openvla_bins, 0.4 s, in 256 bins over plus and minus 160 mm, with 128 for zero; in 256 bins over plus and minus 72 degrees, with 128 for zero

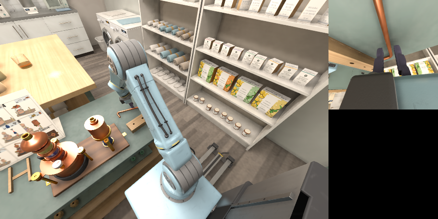R -212 -24 818, 20 60 78, -31 -71 63, 22. Base. Camera 643, 0 -66 -75

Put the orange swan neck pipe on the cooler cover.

116 142 143 128 127 127 79 128 128 128
